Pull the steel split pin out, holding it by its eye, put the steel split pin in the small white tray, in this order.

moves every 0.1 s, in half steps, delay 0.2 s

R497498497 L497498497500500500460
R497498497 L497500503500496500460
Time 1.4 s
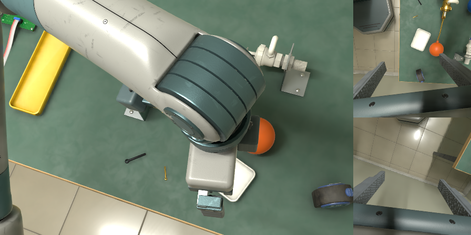C570 R544664184500600500514500599128e497610114 L498658285500600500514500599128e427599330

L499502511500488500460
L501508527500476500460
L504516543500466500460
L507526563500458500474
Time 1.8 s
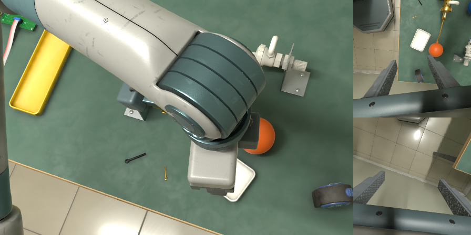C570 R544664184500600500514500599128e497610114 L498658286500600500510500599058e426600330

L510536579502454499500
L511544591502454499500
L512550598502454499500
L512554601503454500500
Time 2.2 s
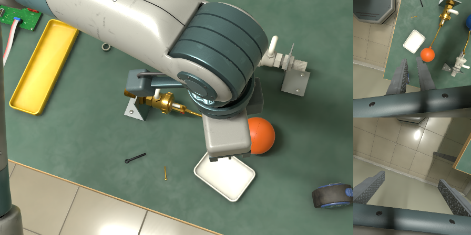C570 R544664184500600500514500599128e497610114 L500662295500600499490500599022e424604333

L513558602503454500500
L513562600503454500500
L512566598503454500500
L512568595502452499500
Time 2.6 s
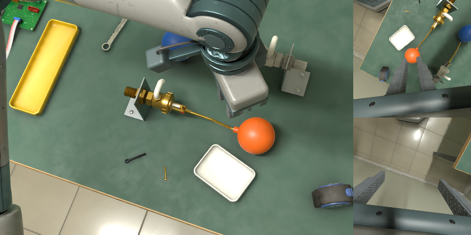C570 R544664184500600500514500599128e497610114 L503673313500600499461500592022e421611337

L511570594503452500500
L511574591502452499500
L510578589503454500500
L511582584502454499500
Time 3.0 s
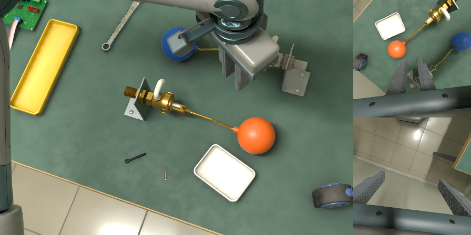C570 R544664184500600500514500599128e497610114 L506684330500600499437500578022e421616339

L509582578503454500500
L507580563502454499500
L506572549502454499500
L504558533502458499500
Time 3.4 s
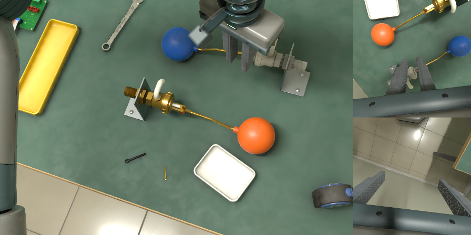C570 R544664184500600500514500599128e497610113 L508697342500600499421500561022e423621340

L501542517503466500500
L499524508503476500500
hold
hold
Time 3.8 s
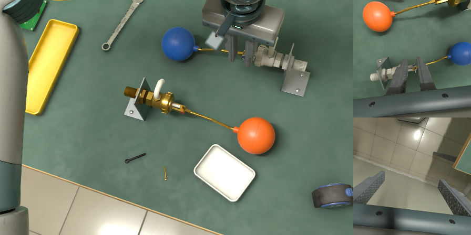C570 R544664184500600500514500599128e497610113 L509708349500600500408500538022e425624342

hold
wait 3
L496496495
L496494495
hold
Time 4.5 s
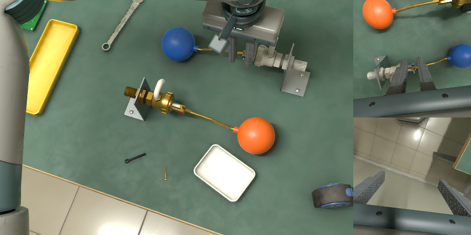C570 R544664184500600500514500599128e497610113 L509709349500600500406500535022e426625342

L496496498
hold
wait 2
L499508498499500498492
L500520500
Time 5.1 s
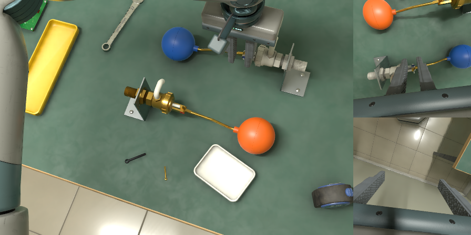C570 R544664184500600500514500599128e497610113 L509709349500600500406500535022e425624341

L501536504499498498500
L503546507
L503544510
L503532510
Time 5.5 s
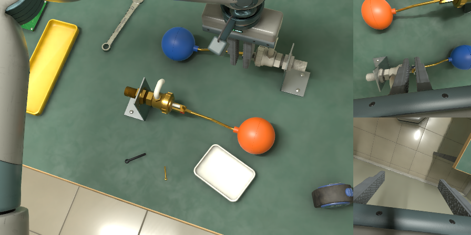C570 R544664184500600500514500599128e497610113 L509712349500600500406500535014e426625342

L502516512502500499500
hold
hold
hold
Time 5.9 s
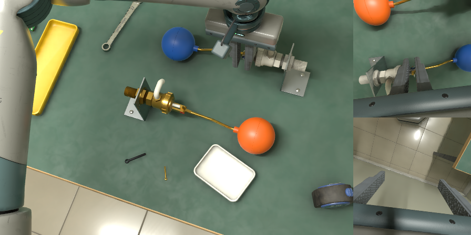C570 R544664184500600500514500599128e497610113 L510718352500600499406501534014e427629343

L499498498500500500486
hold
hold
hold
hold
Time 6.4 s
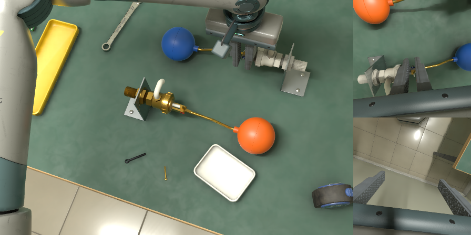C570 R544664184500600500514500599128e497610113 L510719352500600500406501534014e428629343

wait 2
L496496495
L494496489
L491498479
L486496470
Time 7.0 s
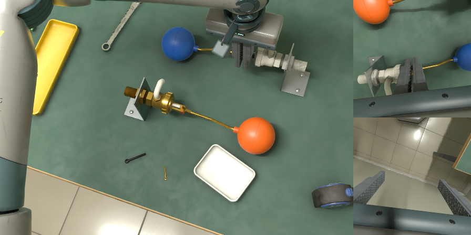C570 R544664184500600500514500599128e497610113 L510719352500600500406500534005e428629343

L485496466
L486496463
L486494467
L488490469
